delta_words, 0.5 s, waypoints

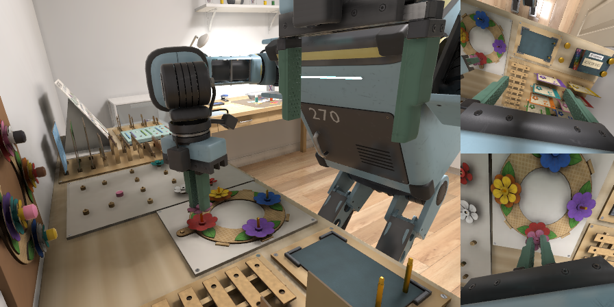R -73 245 450, 0 100 0, 81 0 -59, 13. L 98 58 258, 0 100 0, 55 0 -84, 110. Base. Camera 298, -2 33 94, 100 7 0

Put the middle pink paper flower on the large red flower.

R down 9 away 1 tipaway 0 close 2 L away 1 B500500500
